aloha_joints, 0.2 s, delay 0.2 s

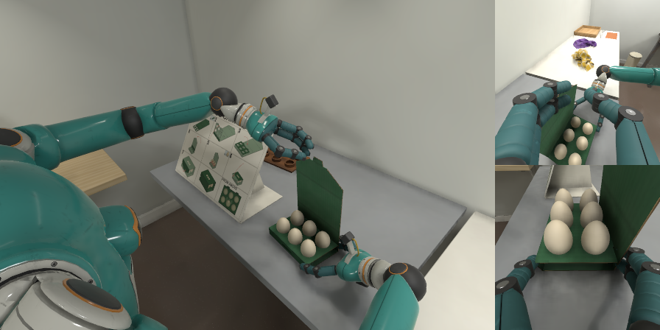R joints 44 44 -19 67 108 -72 5, 558 -204 26, 16 85 -50, 99 -15 6, 109, tips 0 -63 146, 12 63 147, -12 63 146. L joints 84 39 -50 90 93 -39 73, 567 -115 299, 26 -89 -38, -96 -28 -2, 18, tips 0 18 146, 12 -17 146, -12 -16 147. Torso joints 461. Base. Camera 89 -478 644, 54 65 -54, 74 -67 -6
[1.470, 0.688, -0.879, 1.571, 1.626, -0.685, 1.278, 0.14, 0.000, 0.018, 0.146, 0.012, -0.017, 0.146, -0.012, -0.016, 0.147, 0.776, 0.773, -0.339, 1.161, 1.883, -1.261, 0.093, 0.86, 0.000, -0.063, 0.146, 0.012, 0.063, 0.147, -0.012, 0.063, 0.146, 0.461, 0.000, 0.000, 0.000]

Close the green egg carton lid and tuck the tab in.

[1.477, 0.650, -0.863, 1.476, 1.664, -0.704, 1.198, 0.14, 0.000, 0.018, 0.145, 0.012, -0.017, 0.146, -0.012, -0.017, 0.147, 0.831, 0.787, -0.346, 1.031, 1.921, -1.430, -0.048, 0.75, 0.000, -0.047, 0.149, 0.012, 0.049, 0.149, -0.012, 0.046, 0.148, 0.461, 0.000, 0.000, 0.000]
